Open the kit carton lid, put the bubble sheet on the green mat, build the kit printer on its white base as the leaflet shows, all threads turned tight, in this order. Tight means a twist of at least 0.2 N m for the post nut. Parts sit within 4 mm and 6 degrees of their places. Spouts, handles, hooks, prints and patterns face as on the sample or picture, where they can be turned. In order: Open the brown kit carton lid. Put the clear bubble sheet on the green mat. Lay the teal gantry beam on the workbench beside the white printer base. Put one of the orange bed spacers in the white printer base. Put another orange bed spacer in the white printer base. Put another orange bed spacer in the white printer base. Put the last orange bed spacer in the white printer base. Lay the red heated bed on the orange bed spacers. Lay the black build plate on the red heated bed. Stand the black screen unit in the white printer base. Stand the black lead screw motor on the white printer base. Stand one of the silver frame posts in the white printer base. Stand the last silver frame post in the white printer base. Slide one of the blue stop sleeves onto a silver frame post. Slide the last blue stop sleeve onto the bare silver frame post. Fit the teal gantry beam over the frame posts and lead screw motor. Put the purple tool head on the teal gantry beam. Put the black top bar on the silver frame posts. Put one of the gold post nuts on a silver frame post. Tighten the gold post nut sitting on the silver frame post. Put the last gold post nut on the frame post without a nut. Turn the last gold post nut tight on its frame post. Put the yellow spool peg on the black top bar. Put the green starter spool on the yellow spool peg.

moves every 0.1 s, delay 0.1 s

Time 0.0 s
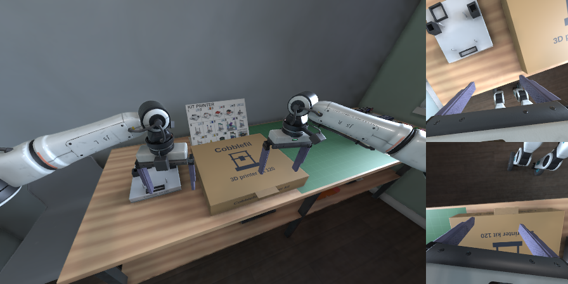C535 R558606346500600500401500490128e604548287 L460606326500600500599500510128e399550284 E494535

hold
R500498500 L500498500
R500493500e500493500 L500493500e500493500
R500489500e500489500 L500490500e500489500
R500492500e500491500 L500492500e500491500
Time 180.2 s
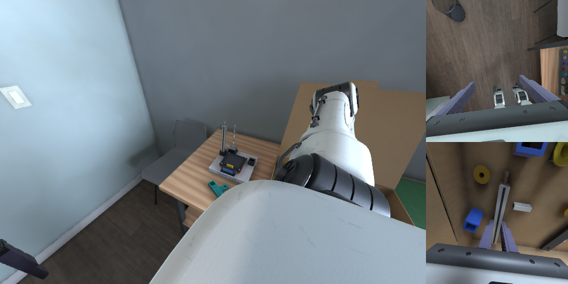C535 R600649371464591520451501413019e574535339 L394607257500600500550500587128e392550182 E440534

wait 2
R500497500
R500492501e496494501
R501481501503497496500e497478498
R501470502508492492500e498460491
R498463503511488489500e497448484
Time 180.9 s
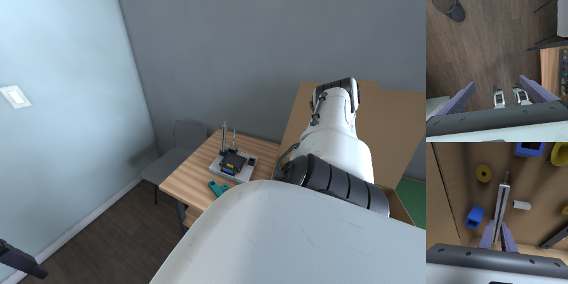C535 R600643372468592523455506411019e572525337 L394606257500600500550500587128e392550182 E440534

R495462505513486486500e495446479
R491463507514485484500
R488467507513485483500
R485470509512485482500
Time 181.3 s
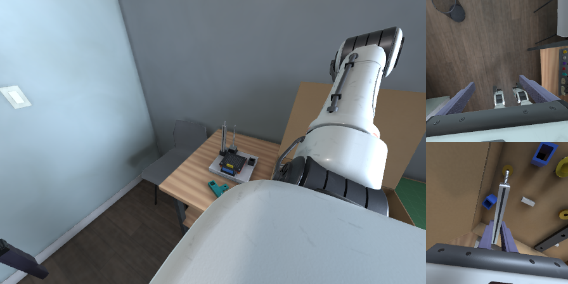C535 R598628374481592534475529408019e571507329 L394607257500600500550500587128e392550182 E440534

R483473510511485482500
R481478510510486482500
R479482510509486482500
R477485509508486480500e552517441
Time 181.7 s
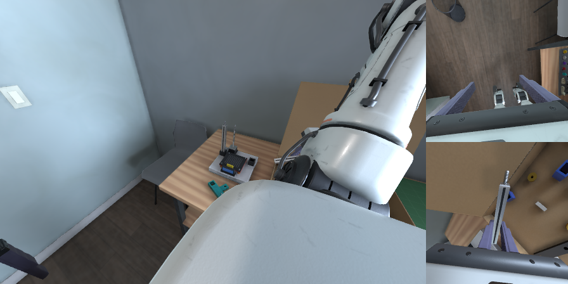C535 R590615379499587549511549413019e578493307 L394607257500600500550500587128e392550182 E440534

R477487510508487479500e548531455
R477488513509488478500e530530482
R475490514508488478500e514523505
R473492514507488477500e504518522
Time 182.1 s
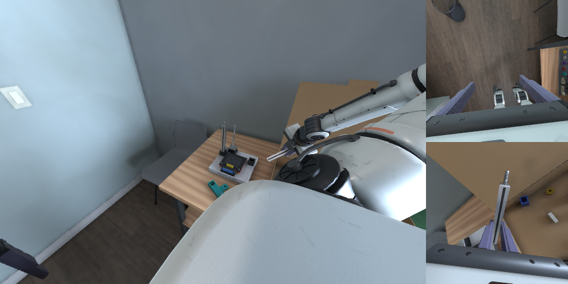C535 R578610384515578561544550425019e592504297 L394606257500600500550500587128e392550183 E440534

R473493514506489477500e496516533
R471495514505490476500e489516543
R470498513505490476500
R469501513504491476500
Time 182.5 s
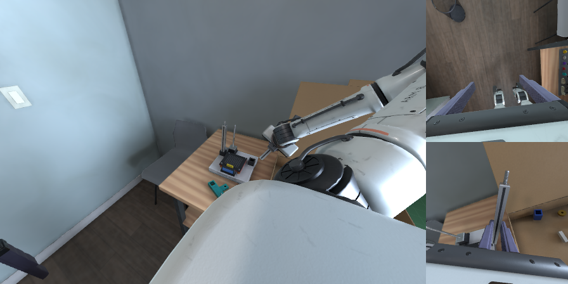C535 R567607389528566569568537437019e589509309 L394607257500600500550500587128e392550183 E440534

R469503514504492475500
R472508512503493477500
R476512510502494480500
R485511506502496485500
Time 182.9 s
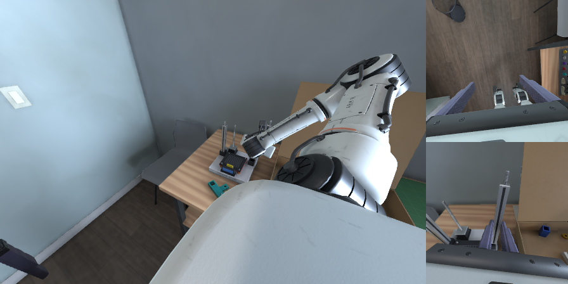C535 R554609395540550577585511448019e579523331 L394607257500600500550500587128e392550182 E440534

R494510502501498491500
hold
R500501500500500499500
R500500500
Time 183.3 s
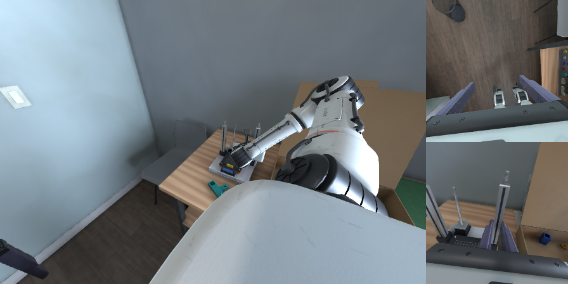C535 R549613396544542579588499452019e573532338 L394607257500600500550500587128e392550182 E440534

hold
hold
R500501500501500500500
hold
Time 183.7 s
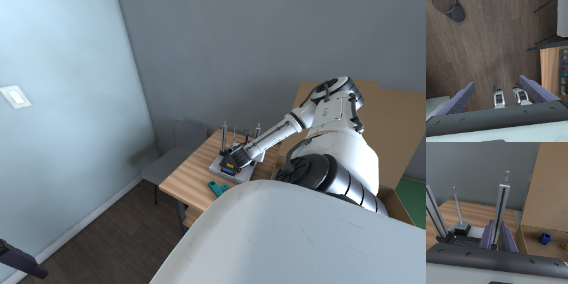C535 R549613397544541579588499452019e573533339 L394607257500600500550500587128e392550182 E440534

R500503500501500500500
R501505500
R501506500
R500507500
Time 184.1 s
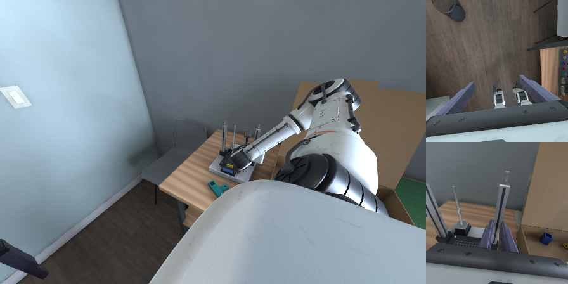C535 R549614397544540580588500452019e572534340 L394607257500600500550500587128e392550183 E440534

R501509500
R501510500
R501512500
R501513501
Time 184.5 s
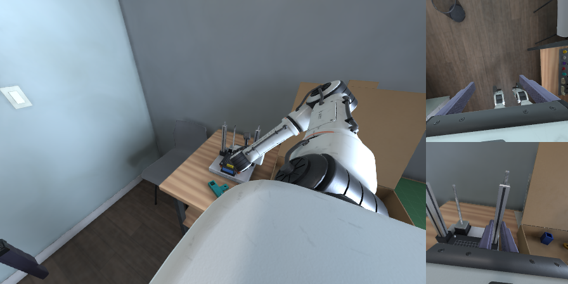C535 R549616397545539581588500452019e572536341 L394607257500600500550500587128e392550183 E440534

R500502502500500500500
R501501501498500500500
hold
R501501500500500500500
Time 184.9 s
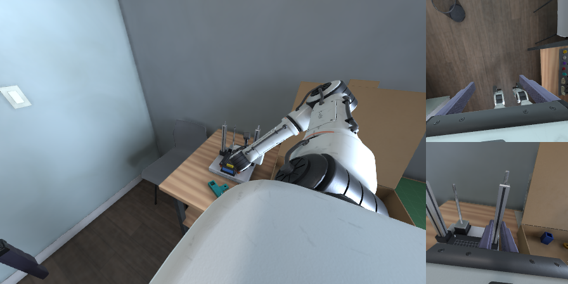C535 R549616397545540580588499452019e572535340 L394607257500600500550500587128e392550182 E440534

hold
hold
R501503500499500500500
R501506500
R501509500
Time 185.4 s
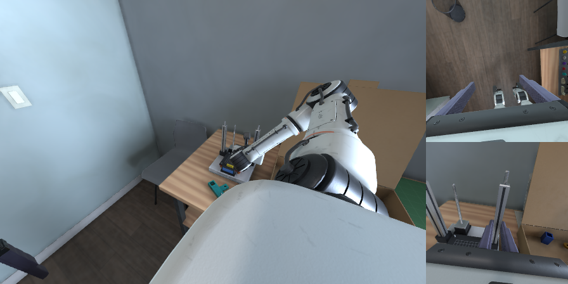C535 R549616397544540580588500452019e572535340 L394607257500600500550500587128e392550183 E440534

R501512500
R501515500
R501516501
R501515501
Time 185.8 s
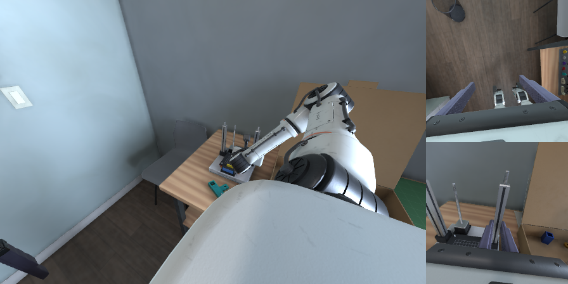C535 R549617397545538581587500452019e571537341 L394607257500600500550500587128e392550183 E440534

hold
hold
hold
R501513501
R501515501
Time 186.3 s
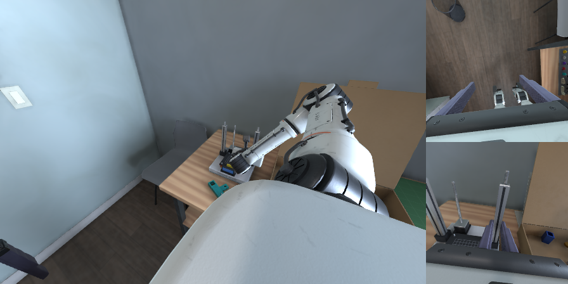C535 R549618397545538581587500452019e571537342 L394607257500600500550500587128e392550183 E440534

R501517501
R501518501
R501518501
R501517501
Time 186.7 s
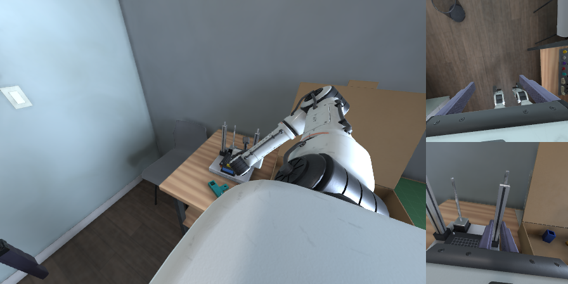C535 R549620397545538581587500451019e570539342 L394607257500600500550500587128e392550183 E440534

hold
hold
hold
R501513500
R501514500
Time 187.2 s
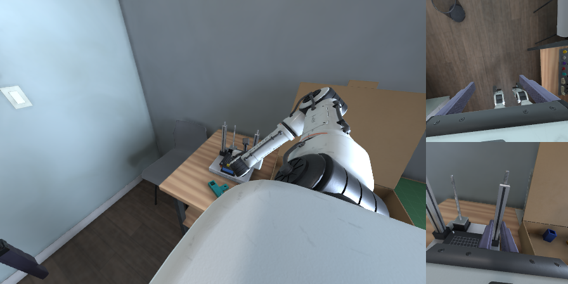C535 R549621397545538581587500452019e570540343 L394607257500600500550500587128e392550183 E440534

R501515500
R501516500
hold
hold
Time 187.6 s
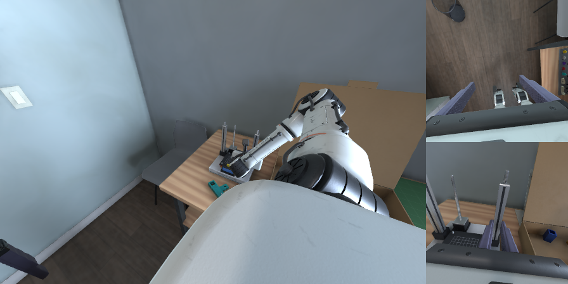C535 R550621398545537581587500451019e569541343 L394607257500600500550500587128e392550183 E440534

R501503502499500500500
hold
hold
R501503502500500500500
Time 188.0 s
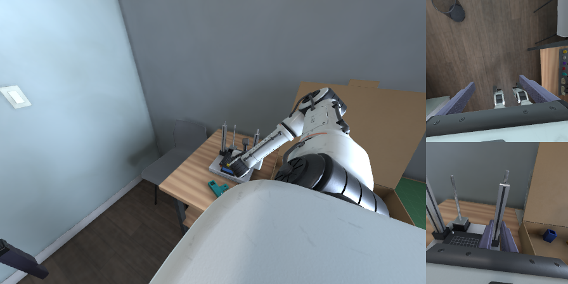C535 R549621397545538581587500451019e569540342 L394607257500600500550500587128e392550183 E440534

R500501501
hold
hold
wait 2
R500500500
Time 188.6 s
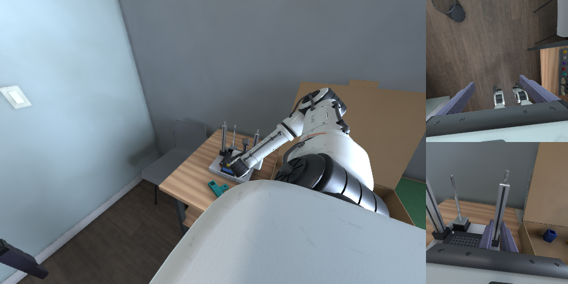C535 R549621397545538581587500451019e569540342 L394606257500600500550500587128e392550182 E440534

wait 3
R500503500499500500510
R501510500497500501509
R501514500496500501500
R501510501
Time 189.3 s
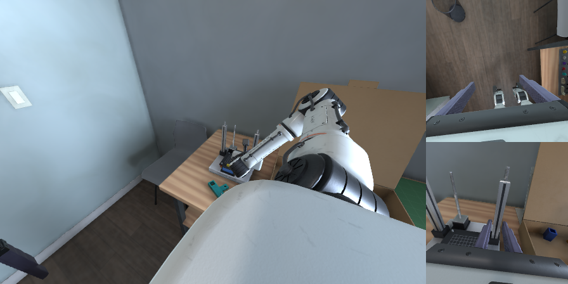C535 R550624397545540580587499451029e569540342 L394607257500600500550500587128e392550183 E440534

hold
hold
hold
hold
R498499498
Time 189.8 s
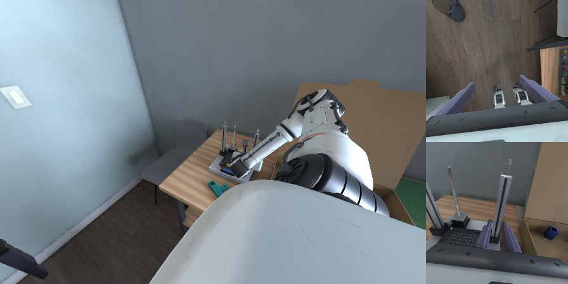C535 R550625397545541580587499451028e569541342 L394607257500600500550500587128e392550182 E440534

R496496494
R492492486
R490487478499500501516
R496484473498501502500
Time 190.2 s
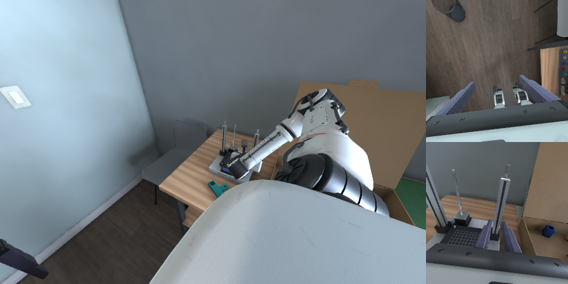C535 R547623392544541579587499452028e569541342 L394607257500600500550500587128e392550182 E440534

R506484472496502503500
R520486473495503504500
R532490475494504505500
R542495480493505506500
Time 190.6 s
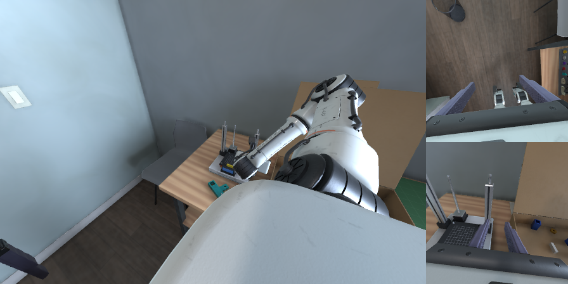C535 R552616380544549575586501449044e573532338 L394607257500600500550500587128e392550182 E440534

R546498486492506507500e517454465
R548501492492506507500e515458463
R548504497492506506500e509464467
R548506501491506506500e504471471
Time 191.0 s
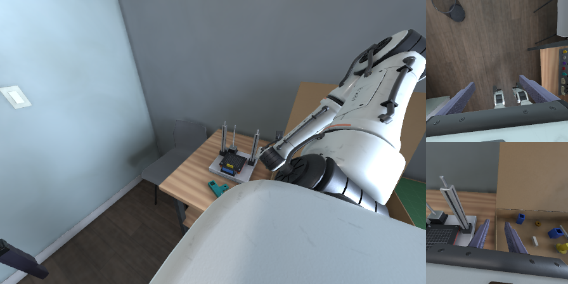C535 R573615375545561565581503441044e580512324 L394607257500600500550500587128e392550183 E440534

R548507503491506506500e502478477
R547509506492506506500
R546512508492506506500
R544517510492506505500
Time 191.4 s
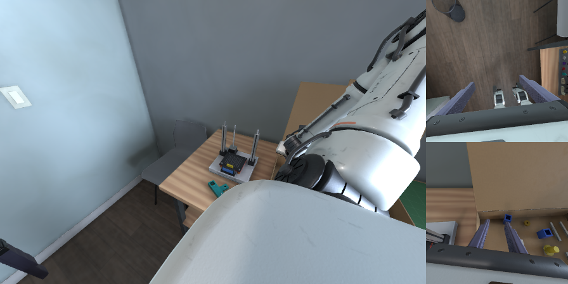C535 R597620377544574551574502433044e580501315 L394606257500600500550500587128e392550183 E440534

R540520511492506504500
R531523510494505504500
R522524507496503503500
R512520503497502501500
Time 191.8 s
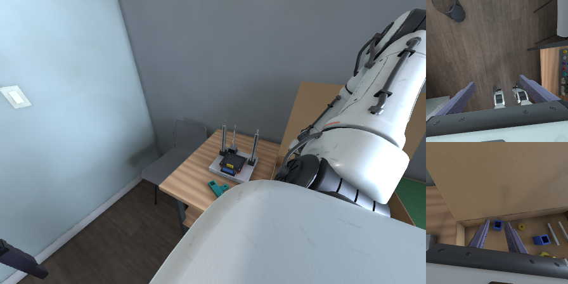C535 R610628381543580541569500428044e578505321 L394607257500600500550500587128e392550182 E440534

R504513501498502501500
R500506500
hold
hold
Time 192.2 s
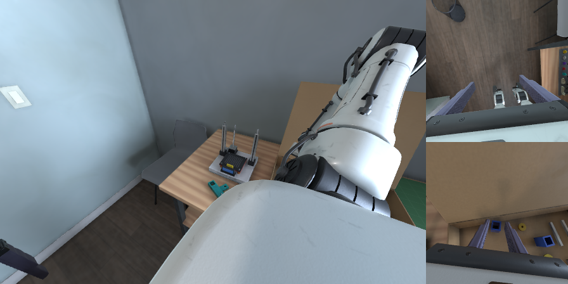C535 R612633381542582538568499426044e577509325 L394607257500600500550500587128e392550182 E440534

R499504500500500499500
R499508500500500498500
R500514499
R500517499500500499500e506516504
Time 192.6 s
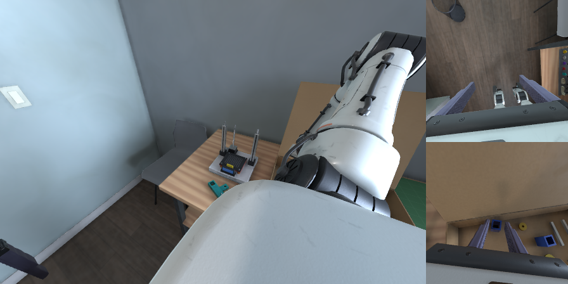C535 R612635381544581538568498426044e577511326 L394607257500600500550500587128e392550182 E440534

R499519499e505517505
R500519500e503517506
R501515500
R500510500
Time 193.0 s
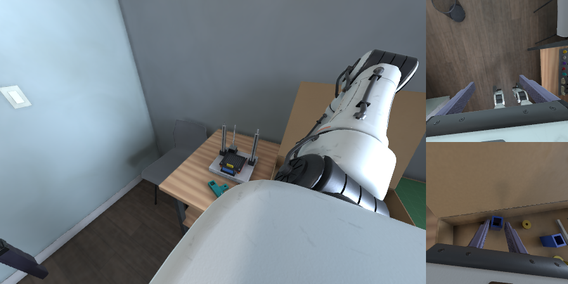C535 R612644381544581538568498426044e579519329 L394606257500600500550500587128e392550182 E440534

R500505500
hold
hold
R500500500500501500474
hold
